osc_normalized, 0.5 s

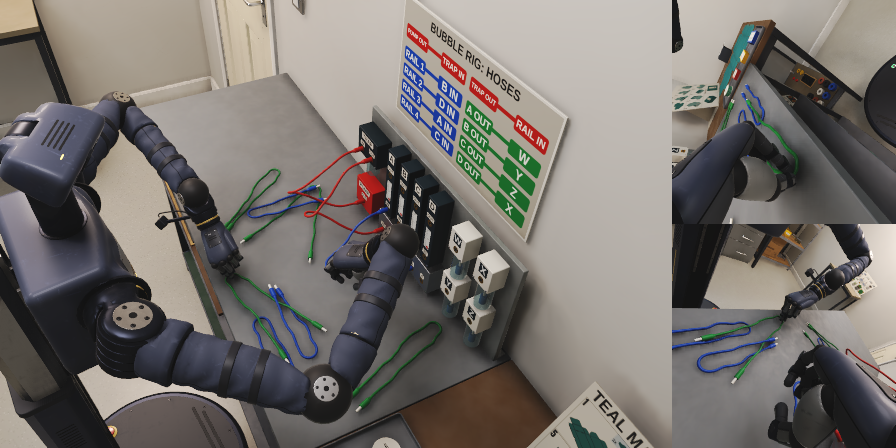R 517 -215 156, 8 4 -100, -45 89 0, 11, tips 17 28 107, 17 65 108, 7 44 74, -10 40 66, -21 39 59. L 355 78 18, 30 -9 -95, 28 96 0, 0, tips 15 -40 125, 16 -54 126, 6 -45 63, -10 -41 56, -22 -42 51. Base. Camera 48 -873 1157, 39 59 -71, 84 -55 0

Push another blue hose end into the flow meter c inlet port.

[0.000, 0.000, 0.000, 0.000, 0.000, 0.000, 0.76, 0.000, 0.000, 0.000, 0.000, 0.000, 0.000, 0.000, 0.000, 0.000, 0.000, 0.000, 0.000, 0.000, 0.000, 0.000, 0.029, 0.441, 0.000, 0.000, 0.000, 0.000, 0.99, 0.000, 0.006, 0.003, -0.003, -0.006, 0.003, 0.000, 0.000, 0.000, 0.005, -0.009, -0.003, 0.000, 0.000, 0.000, 0.000, 0.000, 0.000]
